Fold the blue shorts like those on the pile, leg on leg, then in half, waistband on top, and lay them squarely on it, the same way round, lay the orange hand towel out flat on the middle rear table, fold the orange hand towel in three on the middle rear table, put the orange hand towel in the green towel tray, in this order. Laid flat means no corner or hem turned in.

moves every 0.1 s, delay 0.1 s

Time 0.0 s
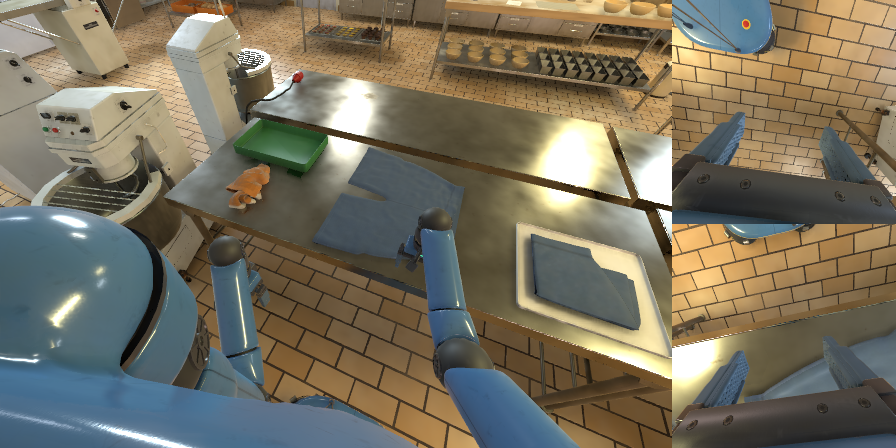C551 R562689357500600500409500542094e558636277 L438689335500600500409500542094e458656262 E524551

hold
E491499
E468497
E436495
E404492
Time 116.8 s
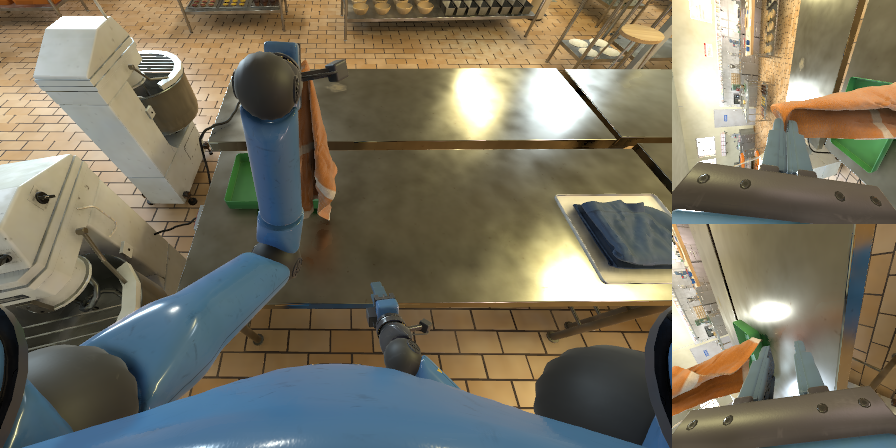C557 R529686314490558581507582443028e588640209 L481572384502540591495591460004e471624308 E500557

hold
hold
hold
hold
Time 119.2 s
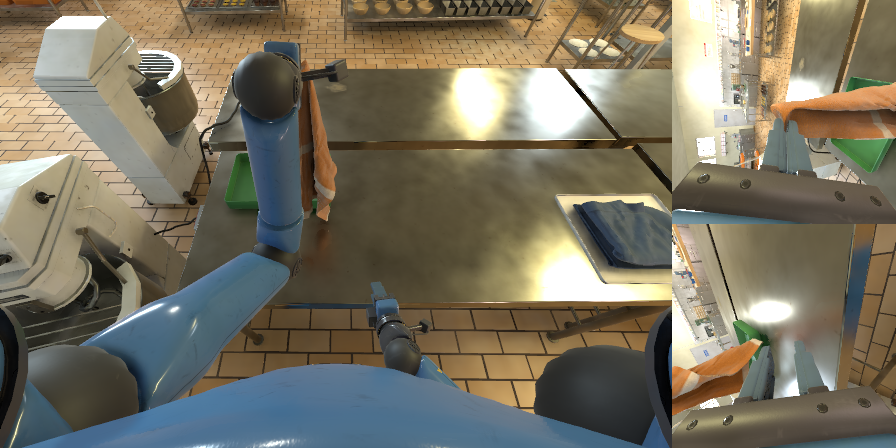C557 R529686314490558581507582443028e588640209 L481572384502540591495591460004e471624308 E500557

L501499498500504499500
L502499497500508499500
L502500497501511500500
L502500497501513500500
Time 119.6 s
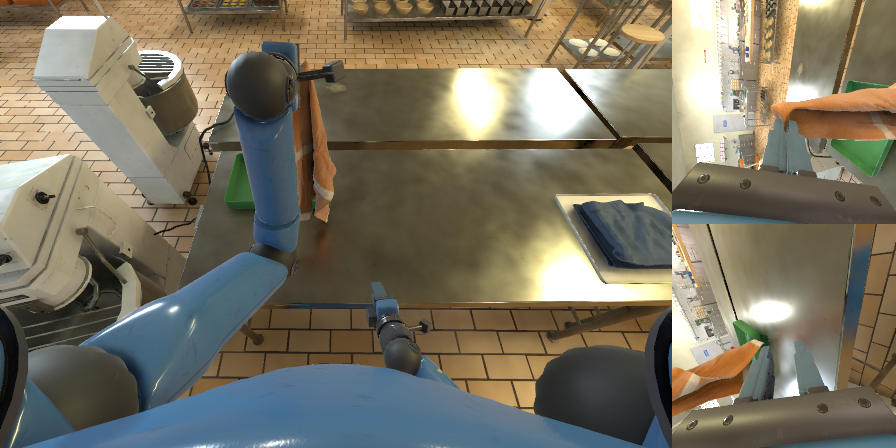C557 R529686314490558581507582443028e588640209 L481572383507541591493591460004e469624309 E500557

L503499496500514500500
L503499496500515500500
L504499496500516500500
L505500496500517500500
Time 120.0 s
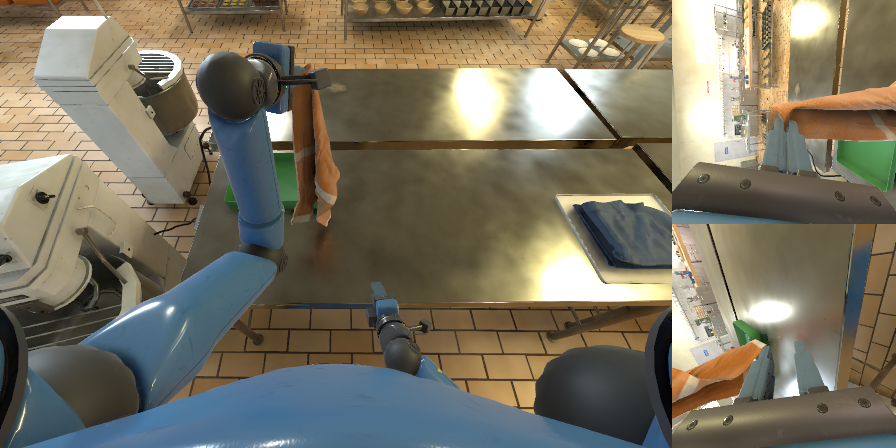C557 R529686314490558581507582443028e588640209 L483572382526540588485591462004e463625310 E500557

L505500496500517500500
L504499495500518500500
L504499494501519500500
L504499494500519500500
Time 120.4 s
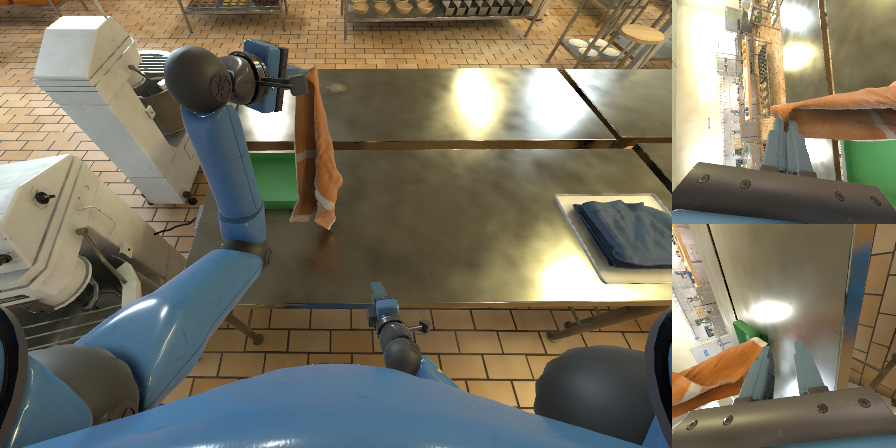C557 R529686314490558581507582443028e588640209 L484572380547541578476591467004e454625312 E500557

L505499495500519500500
L505499495500520500500
L505500495500519500500
L505500495500518500500
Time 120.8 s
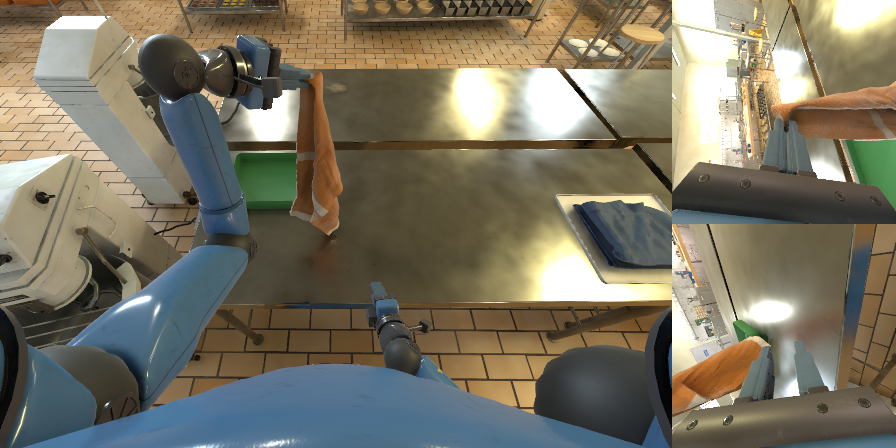C557 R529686314490558581507582443028e588640209 L487572378568541561467591476004e447623314 E500557

L505499495500518500500
L504499495501518500500
L503499496501516500500
L503499496500515500500
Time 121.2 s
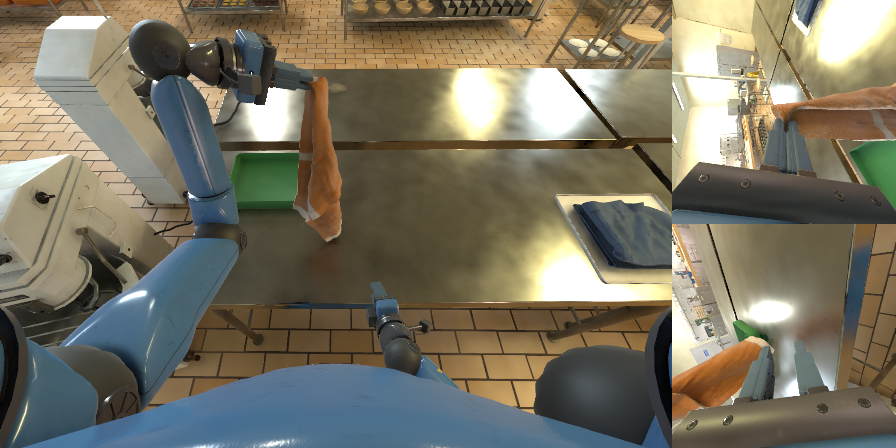C557 R529686314490558581507582443028e588640209 L488572376582540541462591486004e442619317 E500557

L504499496500514500500
L504500497500513500500
L503500497500511500500
L502500497500509500500
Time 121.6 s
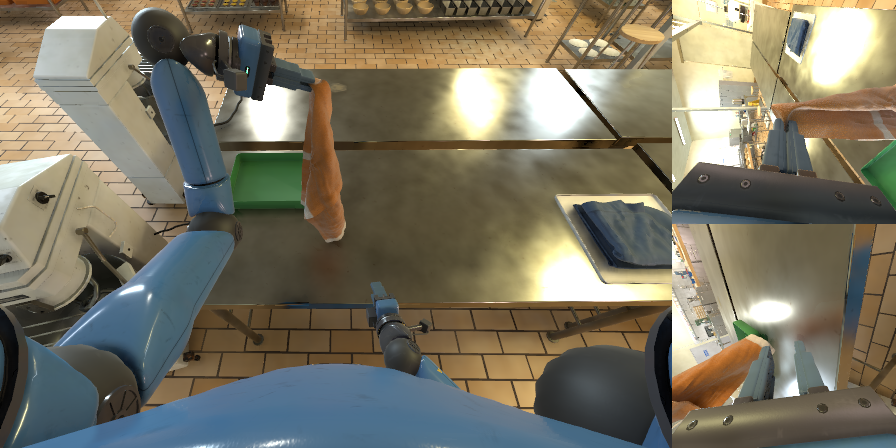C557 R529686314490558581507582443028e588640209 L490571374589540522460591494004e441616319 E500557

L501499498500506500500
hold
hold
hold
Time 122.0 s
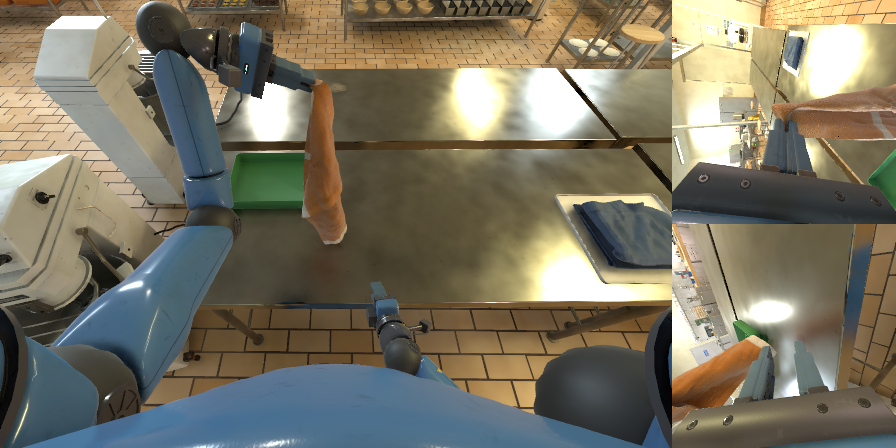C557 R529686314490558581507582443028e588640209 L491571374590540514460591498004e441614321 E500557

hold
hold
hold
hold
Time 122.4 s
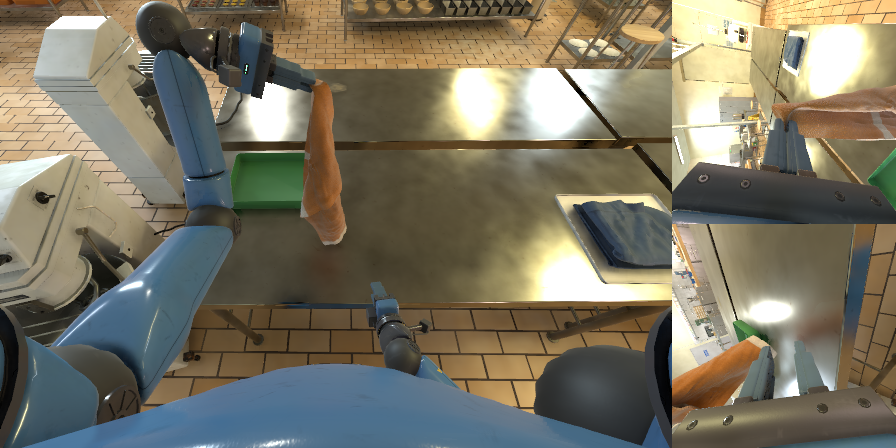C557 R529686314490558581507582443028e588640209 L491571374590540514460591498004e441614321 E500557

hold
hold
hold
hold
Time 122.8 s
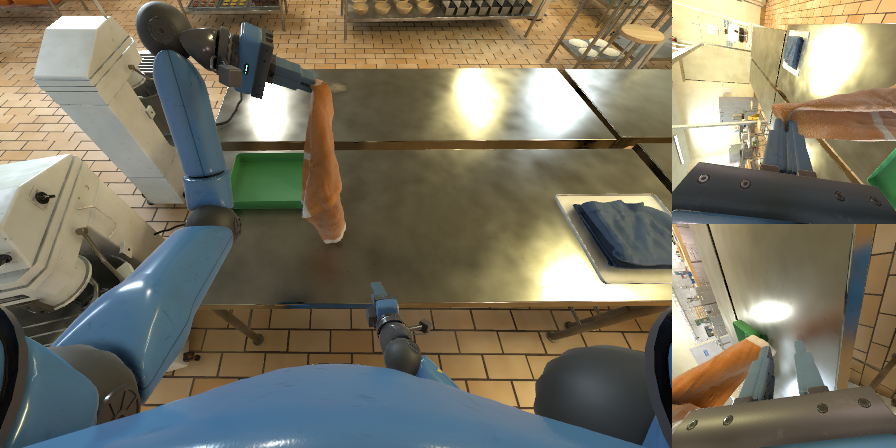C557 R529686314490558581507582443028e588640209 L491571374590540514460591497004e441614321 E500557

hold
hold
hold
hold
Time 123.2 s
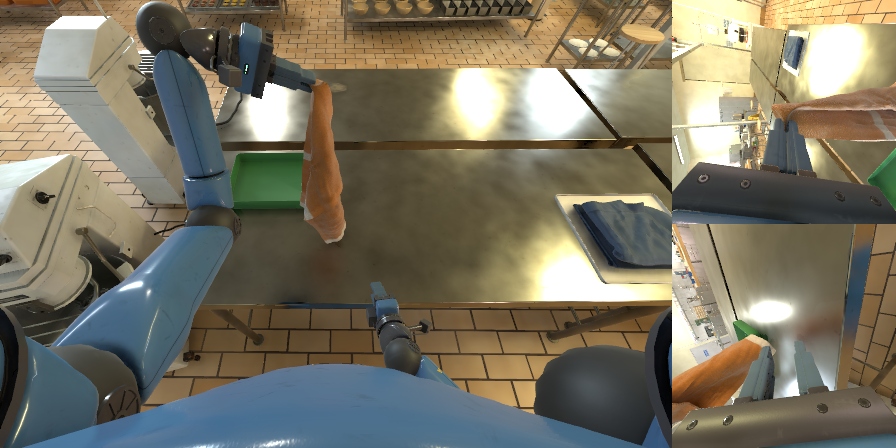C557 R529686314490558581507582443028e588640209 L491571374590540514460591497004e441614321 E500557

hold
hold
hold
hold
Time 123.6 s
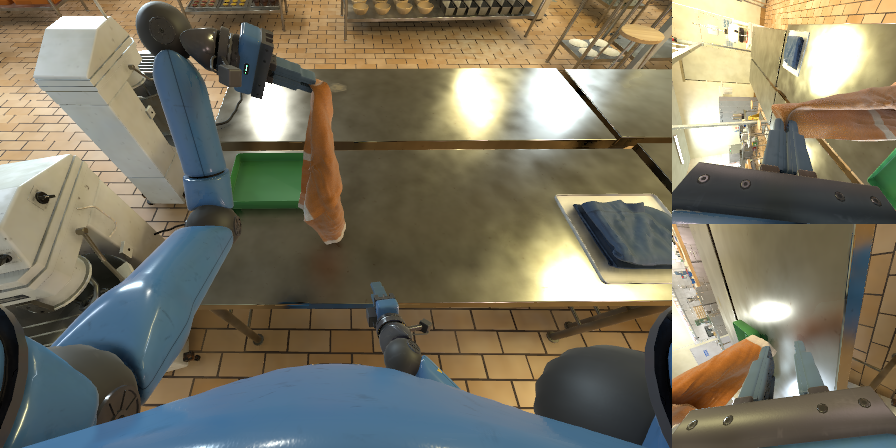C557 R529686314490558581507582443028e588640209 L491571374590540514460591497004e441614321 E500557

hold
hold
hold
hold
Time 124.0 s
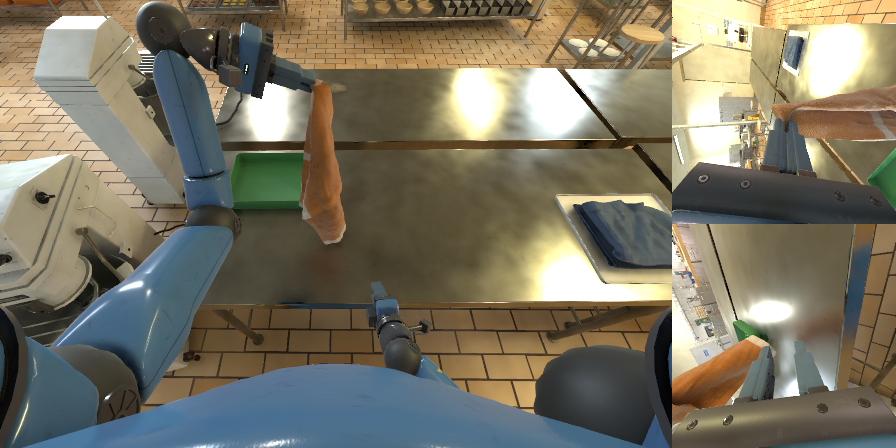C557 R529686314490558581507582443028e588640209 L491571374590540514460591497004e441614321 E500557

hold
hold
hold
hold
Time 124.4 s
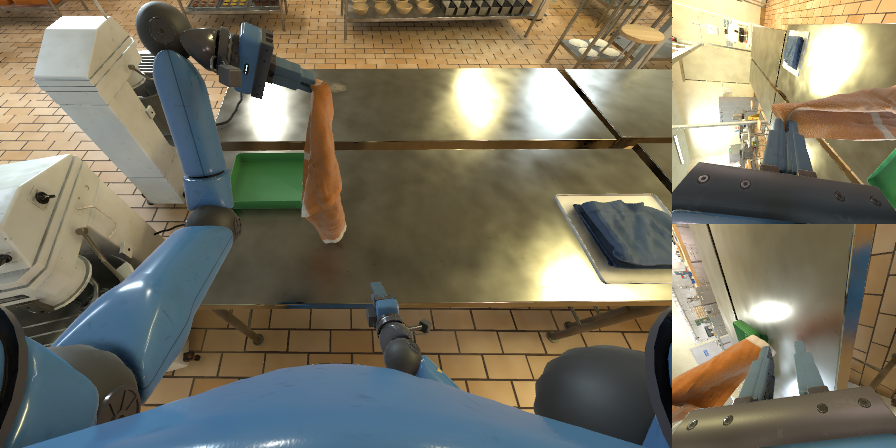C557 R529686314490558581507582443028e588640209 L491571374590540514460591497004e441614321 E500557

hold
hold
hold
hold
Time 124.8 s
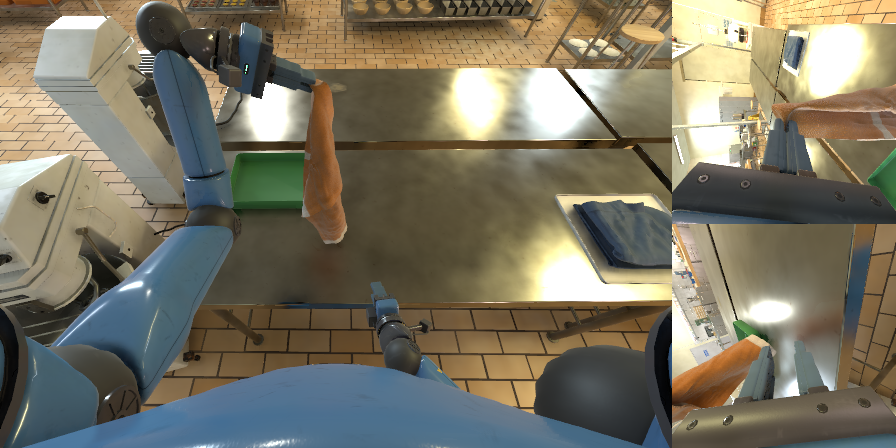C557 R529686314490558581507582443028e588640209 L491571374590540514460591497004e441614321 E500557

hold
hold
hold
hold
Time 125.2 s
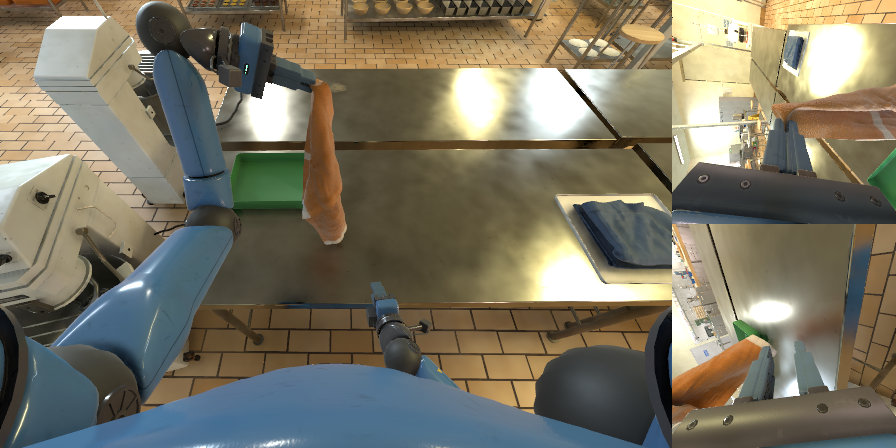C557 R529686314490558581507582443028e588640209 L491571374590540514460591497004e441614321 E500557

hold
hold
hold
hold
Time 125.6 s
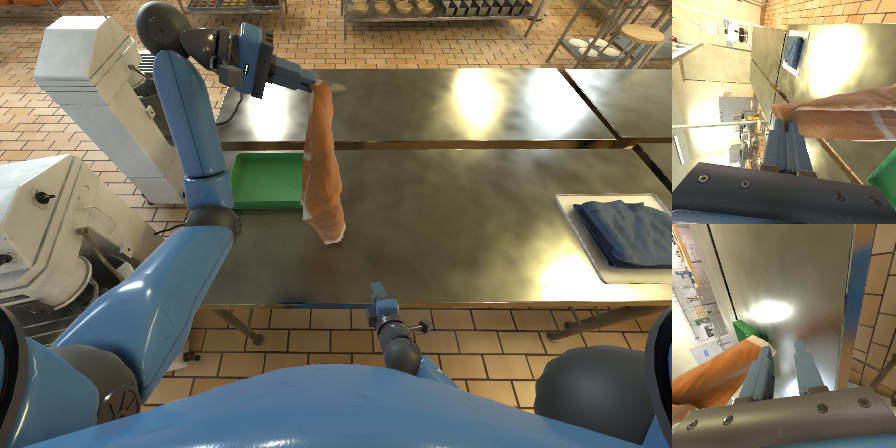C557 R529686314490558581507582443028e588640209 L491571374590540514460591497004e441614321 E500557

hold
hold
R498499501500501502500 L500499500500496500500
R496498502501502505503 L499499500500492500500
R495497502502503506500 L498499500501490500500
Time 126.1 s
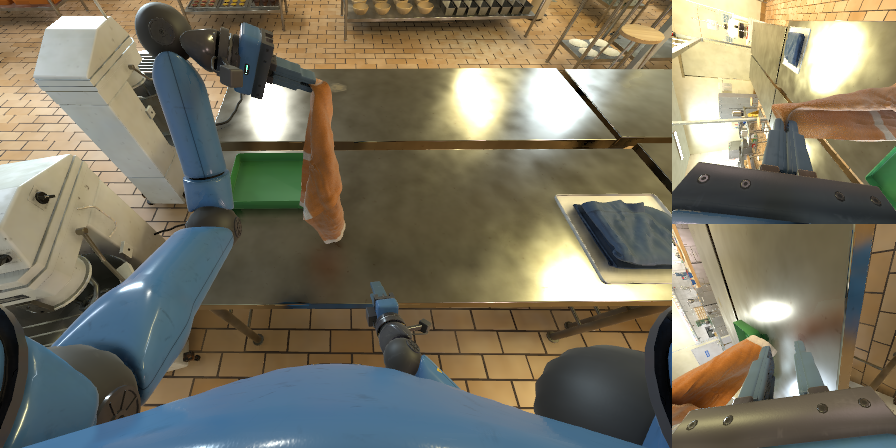C557 R528685315490557581504582443028e588640209 L490571374590541518460591495004e441614320 E500557

R495497501501504506504 L498499501501489500500
R495497502501504507500 L498500501500488500500
R494497502502504507500 L498500501500488500500
R493497503502504507500 L498499501500487500500
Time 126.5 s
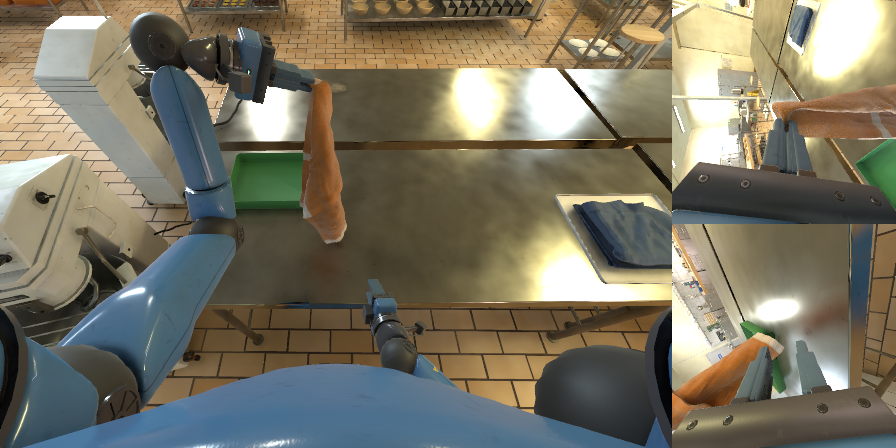C557 R526684316489554583493583445032e588640211 L489571374585541533461591489004e442618318 E500557

R492497503501504508504 L498499502500486500500
R492497503501504509500 L497500502500485500500
R492497504502505509500 L497500502500485500500
R492496504502505509500 L497500502500484500500
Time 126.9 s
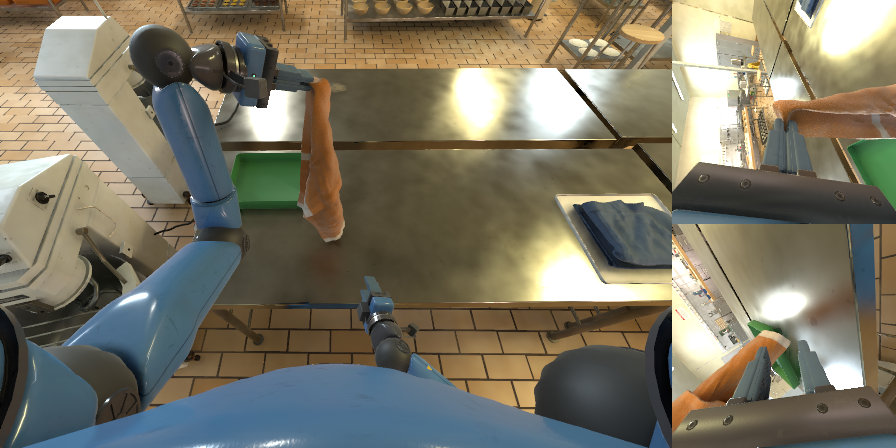C557 R522683317488551585479583448036e589642214 L488571375576541551464591481004e444621315 E500557

R491496504502505509504 L497500502500483500500
R490497504502505510500 L497500502499483500500
R490497504502505510500 L496499502500482500500
R490497505502505510500 L496499502500481500500
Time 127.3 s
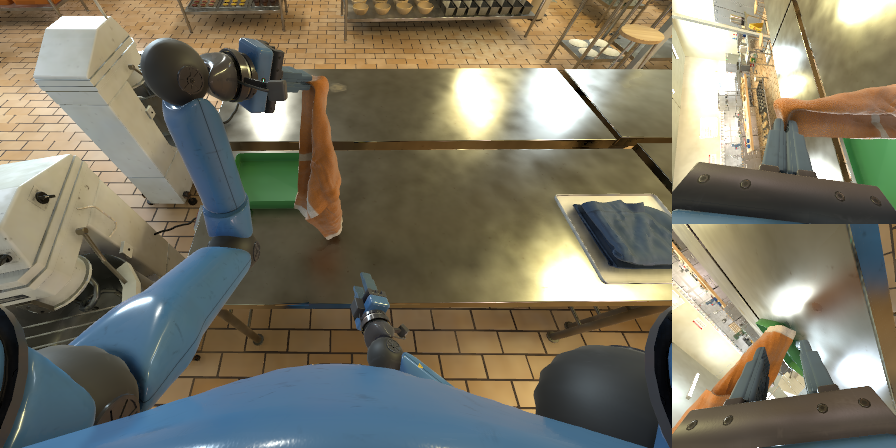C557 R518682319487546588463580453040e588643218 L487571376561541568470591472004e449624313 E500557

R489498505502505511505 L496500503500481500500
R489498505502506511500 L495500503500481500500
R489498505503506511500 L495500503500481500500
R488499505503506511500 L495499503500481500500
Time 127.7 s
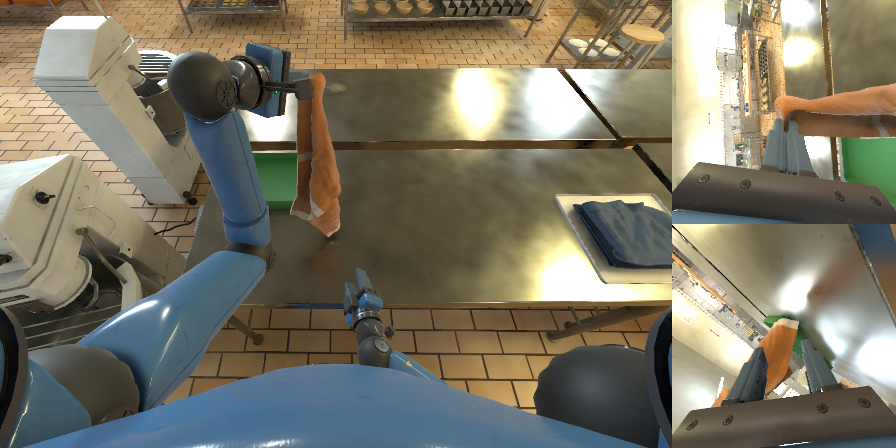C557 R513681322488541590446574459045e586646223 L485571378539541583479591465004e457625311 E500557

R488499505502505511505 L495499503500480500500
R488499506501504511500 L494499503500480500500
R488500506501503512500 L494500503500481500500
R487500506501503513500 L494500504500481500500
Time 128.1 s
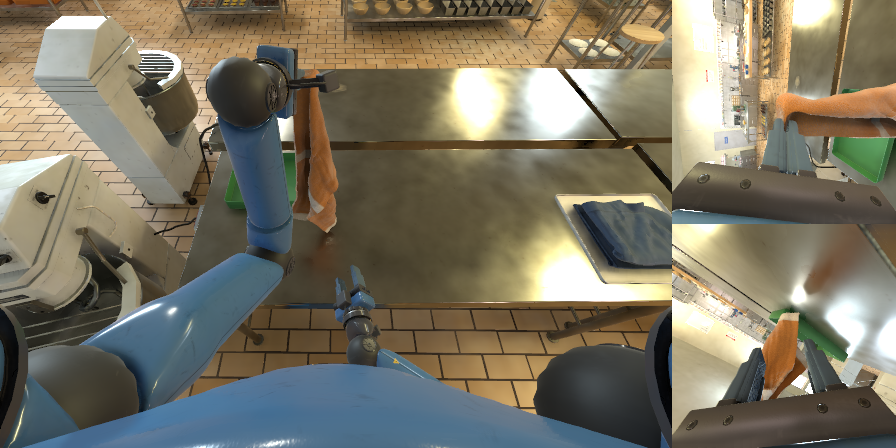C557 R508680324488536592431564466050e582648227 L482571379513541590490591460004e467625308 E500557

R487499506501502513504 L494499504500480500500
R487500506501502513500 L494499503500481500500
R488500506501503513500 L494500503500481500500
R487500506501502513500 L494500504500482499500
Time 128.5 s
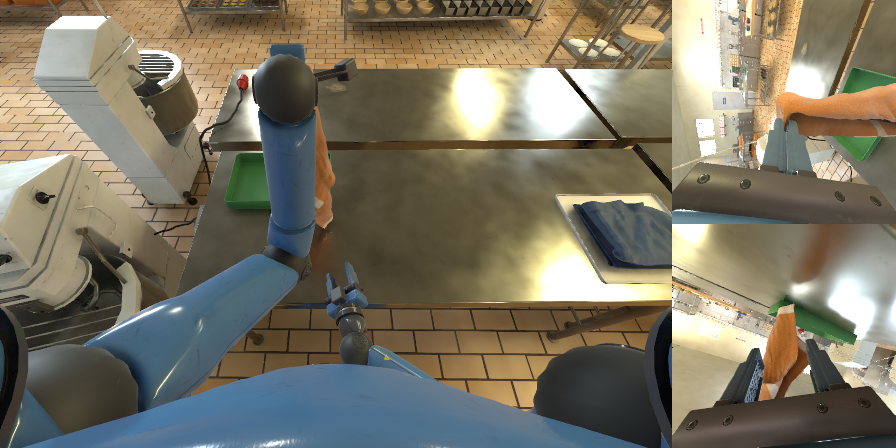C557 R502681327485532594419550470054e579649229 L480571381487541590502591459004e476624306 E500557

R487500506501502512504 L493499504501482500500
R487500507501502511500 L493499503501482500500
R487499507501502511500 L494500503500483500500
R488499506501502511500 L494499503500484500500
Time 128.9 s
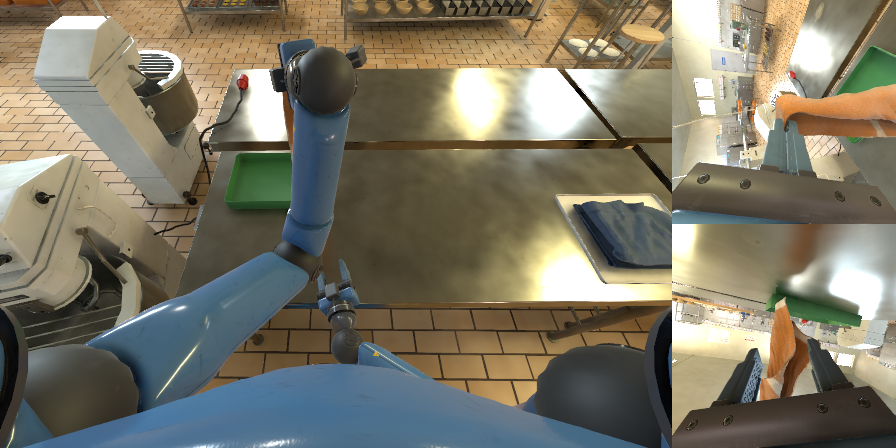C557 R497681330483527595410534473058e574651232 L477571383463540584513591461004e482621306 E500557

R489500505501502511504 L494499503500485500500
R489500505501502510500 L494500503500485500500
R489500506501502510500 L494500503500486499500
R489500506501502509500 L494499503501487499500
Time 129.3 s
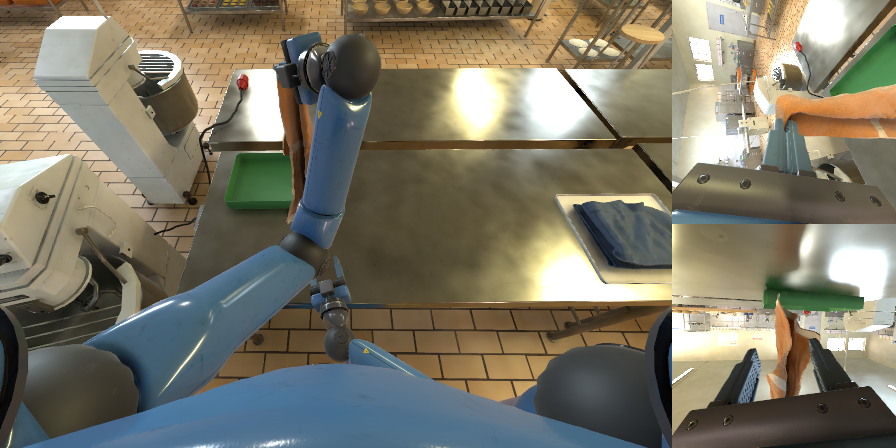C557 R492681333482523596405520477062e570652235 L474572384445541573521591465004e485617307 E500557

R489499505501502508503 L495499503501487500500
R491500504500501508500 L495500503500488500500
R491499504500501508500 L495499502500489500500
R492500504501501507500 L496500502500490500500
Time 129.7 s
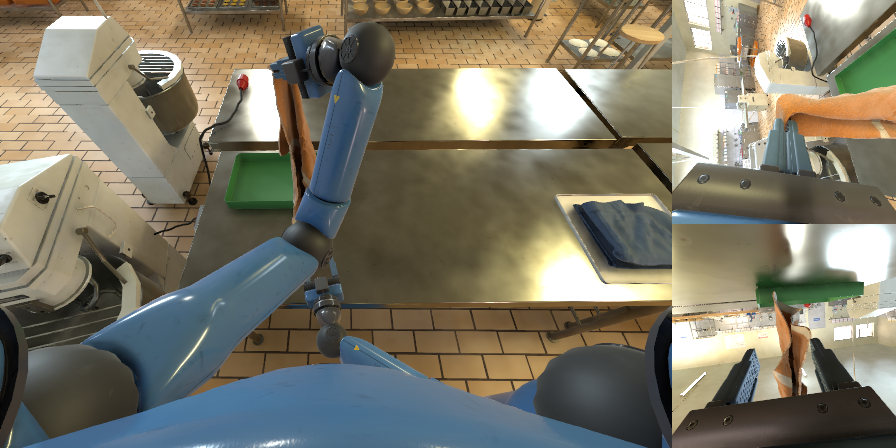C557 R487681335481520596402507479065e566653238 L472571386432541561528591470004e487613310 E500557

R493500504501501506500 L497499502500492500500
R496500502 L497500501500495499500
R499499500500501501500
L500499499
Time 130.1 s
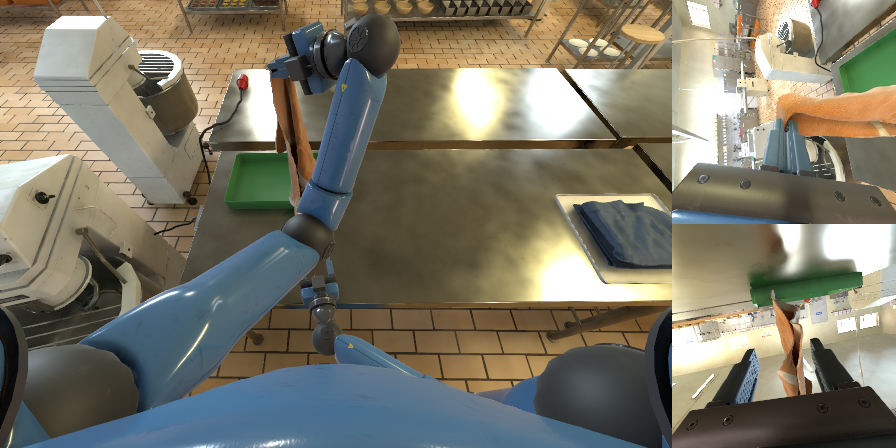C557 R485681336481517597402500481065e563654239 L471572386426541554531591473004e488610312 E500557

L500498499501500500500
hold
R500500500
L500500500
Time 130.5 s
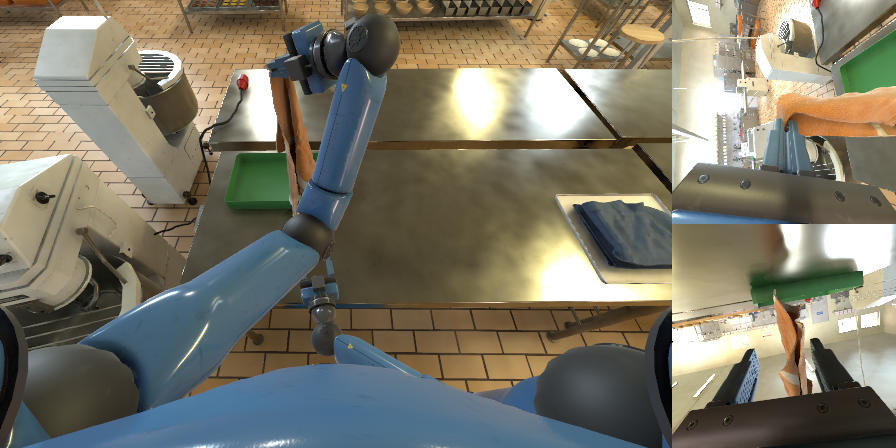C557 R485680336482517597402500481065e563654240 L471571386426540554531591473004e488610312 E500557

hold
hold
hold
hold
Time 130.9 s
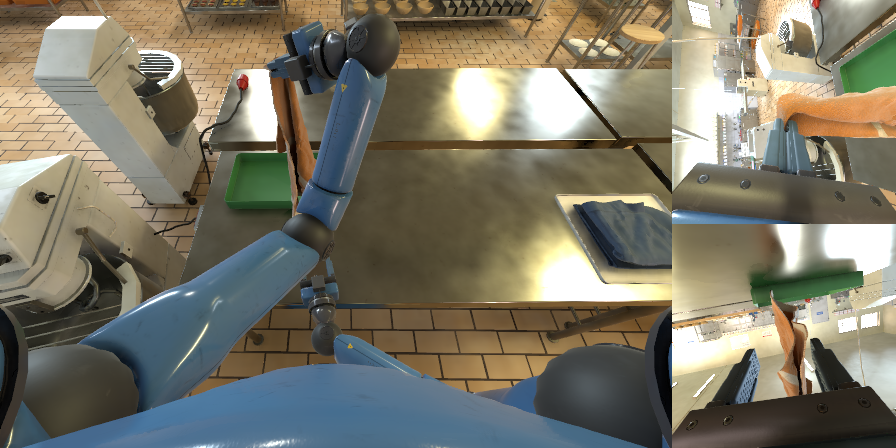C557 R485680336482517597402500481065e563654240 L471571386426540554531591473004e488610312 E500557

hold
hold
hold
hold
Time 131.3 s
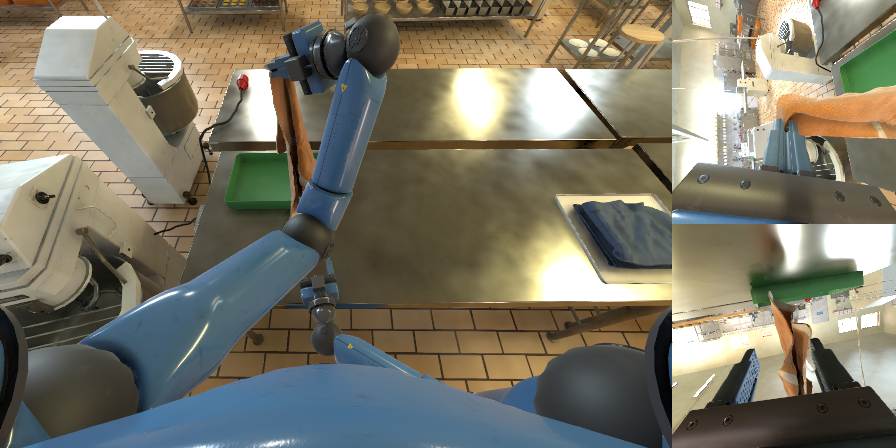C557 R485680336482517597402500481065e563654240 L471571386426540554531591473004e488610312 E500557

hold
hold
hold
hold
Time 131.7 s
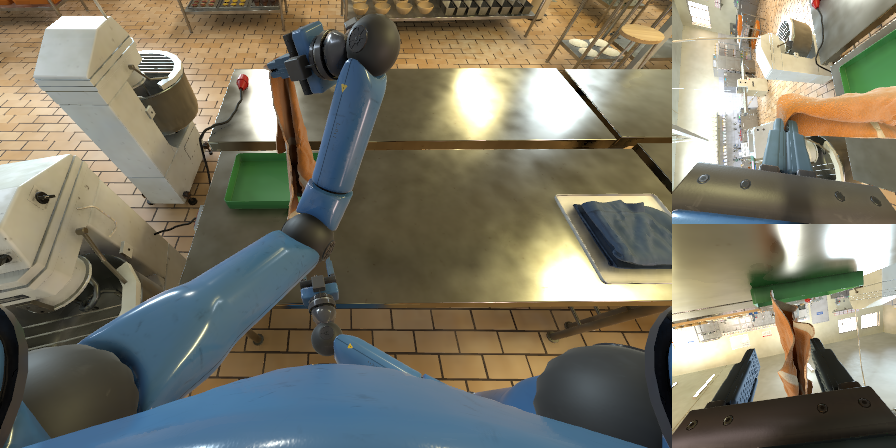C557 R485680336482517597402500481065e563654240 L471571386426540554531591473004e488610312 E500557

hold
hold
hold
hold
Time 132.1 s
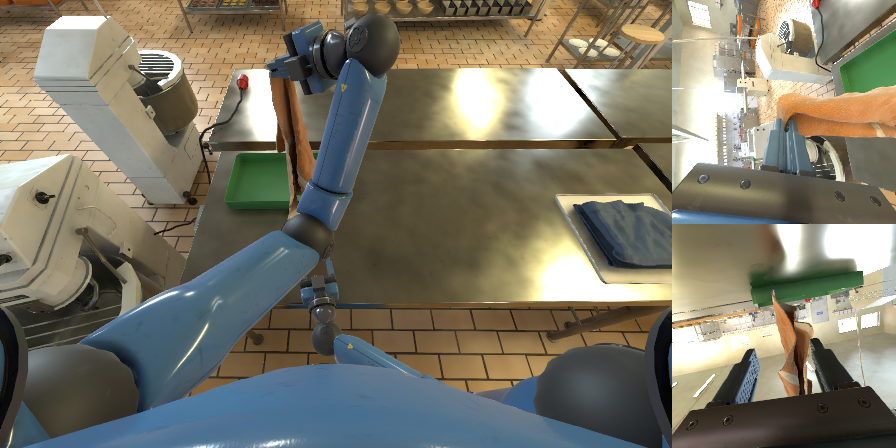C557 R485680336482517597402500481065e563654240 L471571386426540554531591473004e488610312 E500557

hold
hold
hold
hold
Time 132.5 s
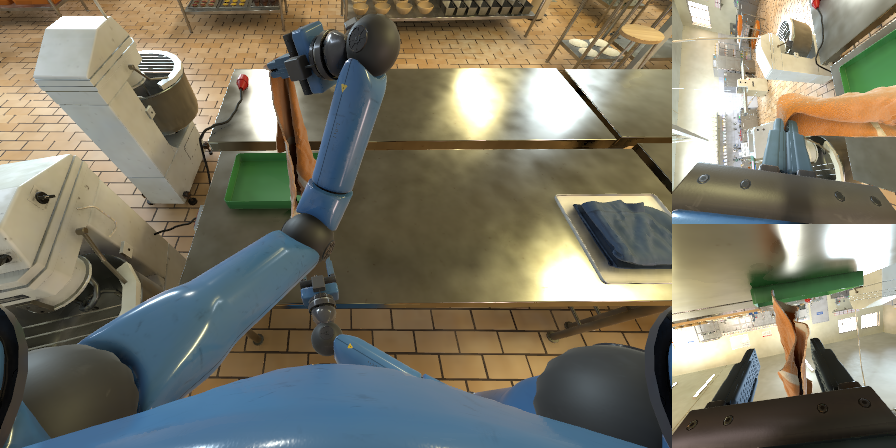C557 R485680336482517597402500481065e563654240 L471571386426540554531591473004e488610312 E500557

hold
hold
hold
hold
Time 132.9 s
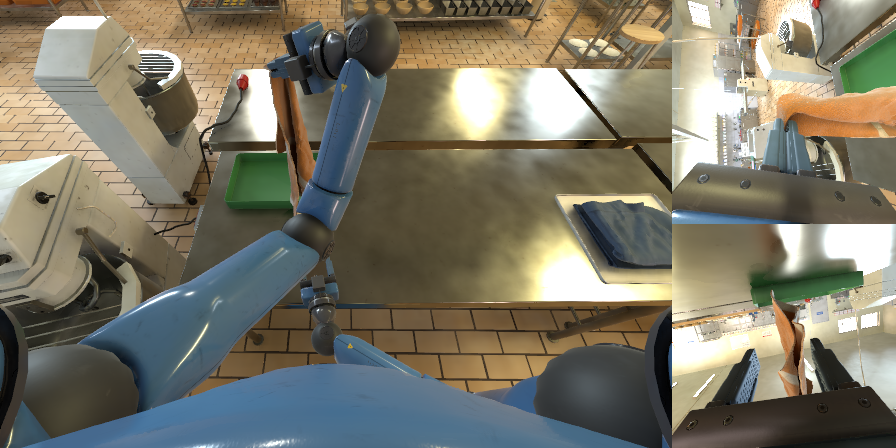C557 R485680336482517597402500481065e563654240 L471571386426540554531591473004e488610312 E500557

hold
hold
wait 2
R498499506
R496498514501500500497
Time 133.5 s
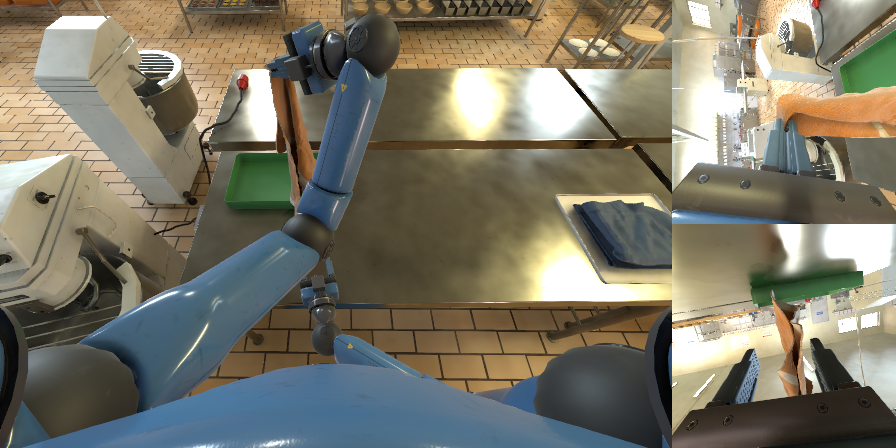C557 R485680337482517597402500481065e563654240 L471571386426540554531591473004e488610312 E500557

R494497519501501500500
R492497521501501501500 L500500500
R490497522501501501500
R489497522501502500495
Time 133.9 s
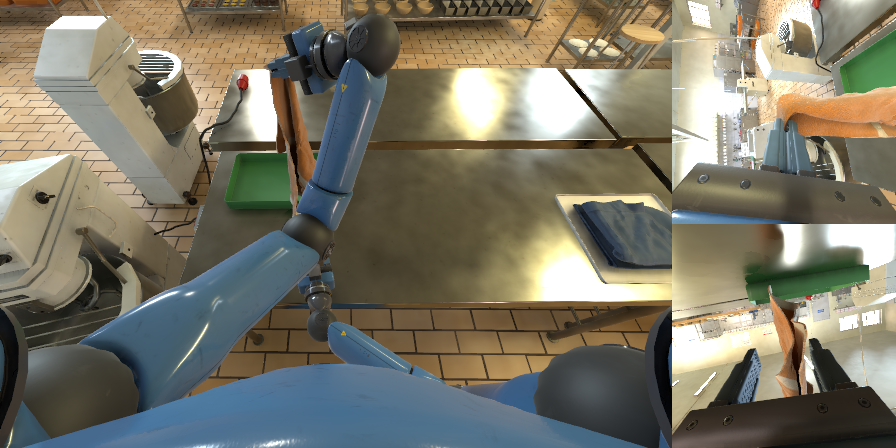C557 R482679345483515597402500483062e557654243 L471571386426540554531591473004e488610312 E500557

R488497522501503500500
R487497522501504500500
R486497520500505500500
R485498517500505500500
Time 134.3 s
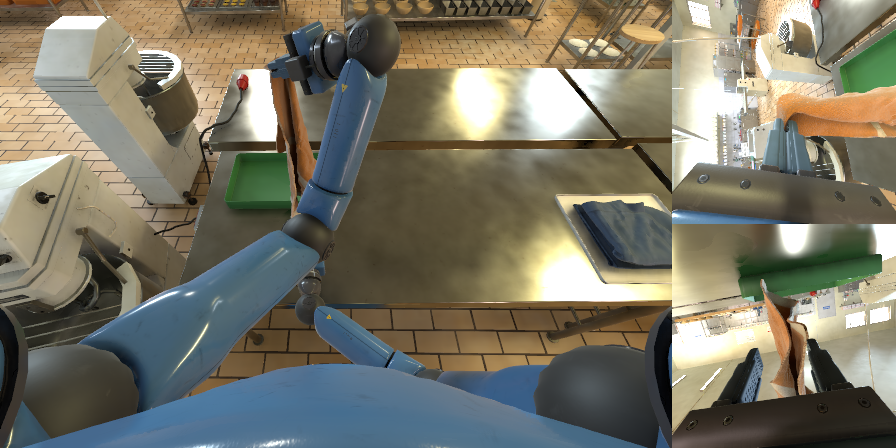C557 R476678355488514598401500488057e548654250 L471571386426540554531591473004e488610312 E500557

R486499514500505500500
R488499511500504500497
R493499506
hold
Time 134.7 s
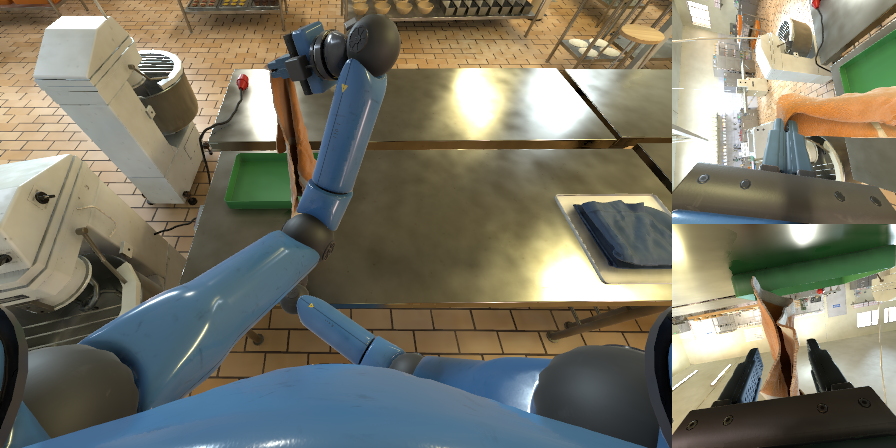C557 R471678361494514599400500494057e538652257 L471571386426541554531591473004e488610312 E500557

hold
hold
hold
hold
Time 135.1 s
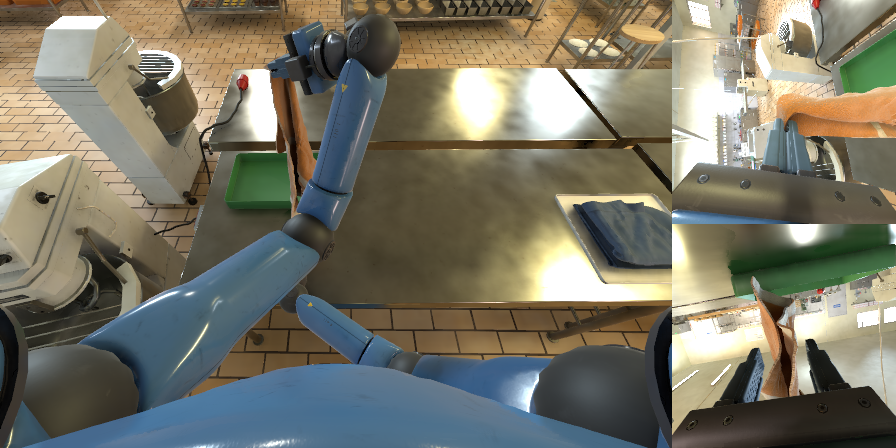C557 R471678361494514599400500494054e537652257 L471571386426540554531591473004e488610312 E500557

hold
hold
hold
hold
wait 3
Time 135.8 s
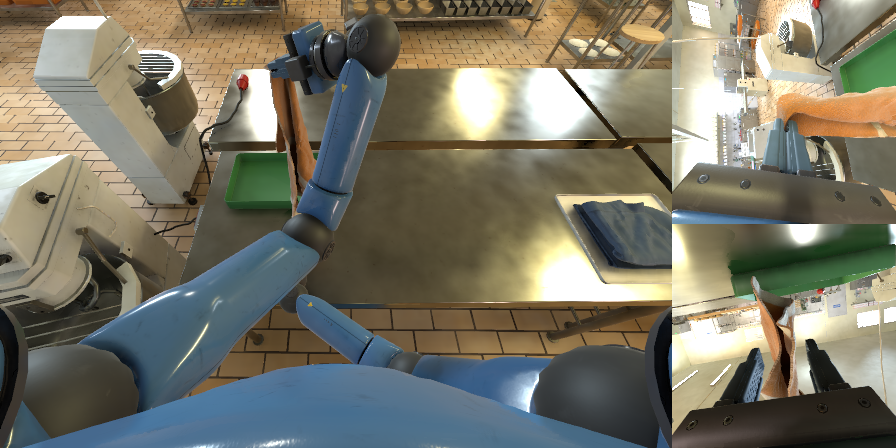C557 R471678361494514599400500494054e537652257 L471571386426540554531591473004e488610312 E500557

hold
hold
R497501504500501500495
R495501508500501500489
